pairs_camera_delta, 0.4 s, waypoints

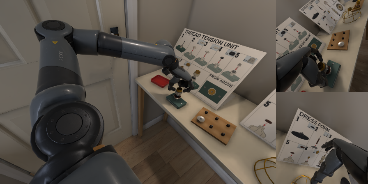R 513 76 278, 0 74 68, 98 -15 16, 96, tips 17 -13 122, 29 106 123, 6 107 125, -18 107 121. L 200 -6 589, -1 75 66, -100 -2 0, 19, tips 17 -22 108, 26 -71 109, 6 -44 75, -13 -40 66. Camera 470, 0 -74 -67

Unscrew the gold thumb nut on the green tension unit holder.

R: position x=+0 y=-1 z=+1 rotation rx=+0.0 ry=-0.5 rz=-0.4 | L: position x=+1 y=+0 z=-3 rotation rx=-0.6 ry=+32.2 rz=+28.7 grip=-3 thumb thumb_x=+0 thumb_y=-1 thumb_z=-1 index index_x=+0 index_y=+0 index_z=+0 middle middle_x=+0 middle_y=-1 middle_z=+0 ring ring_x=+0 ring_y=+0 ring_z=+1
